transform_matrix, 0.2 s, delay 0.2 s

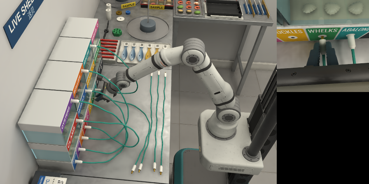R 734 -42 42, 64 -7 -76, 2 -99 11, 13. Base. Camera 423 950 1181, 6 -68 -73, -99 -10 1
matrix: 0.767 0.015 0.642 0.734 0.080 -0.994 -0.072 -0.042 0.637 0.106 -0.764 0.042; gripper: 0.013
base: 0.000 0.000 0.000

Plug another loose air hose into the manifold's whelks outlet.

matrix: 0.740 0.019 0.672 0.757 0.087 -0.994 -0.069 -0.041 0.667 0.110 -0.737 0.042; gripper: 0.000
